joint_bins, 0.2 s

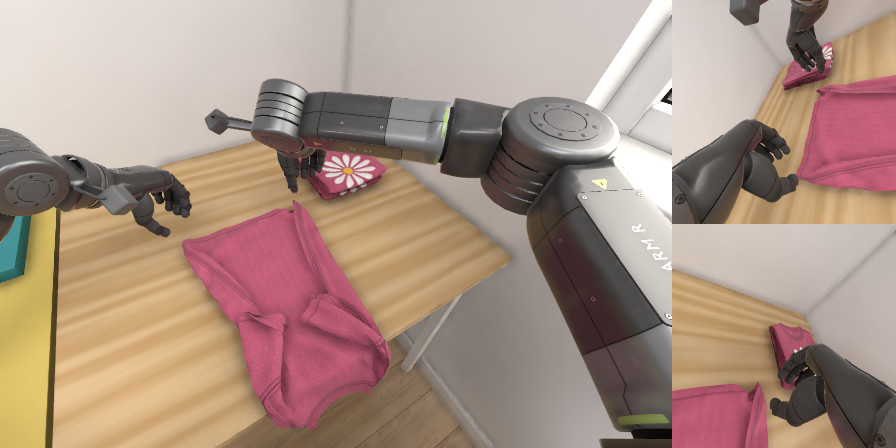R joints 107 13 -97 78 -121 81 -96, 644 -32 102, 3 -1 -100, 96 -28 3, 30, tips 15 24 124, 21 69 125, 4 69 125, -13 69 121, -28 71 109. L joints 72 50 -49 108 64 -72 19, 563 191 100, 8 -4 -100, -87 49 -9, 31, tips 15 -24 124, 21 -70 125, 4 -70 125, -12 -70 121, -28 -72 110. Torso joints 179. Base. Camera 164 -14 480, 67 -15 -73, -18 -98 3

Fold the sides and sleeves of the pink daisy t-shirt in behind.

125 119 126 116 127 137 144 79 128 128 128 128 128 128 128 128 128 128 128 128 128 128 128 126 128 128 119 141 134 103 81 128 128 128 128 128 128 128 128 128 128 128 128 128 128 128 128 128 128 128
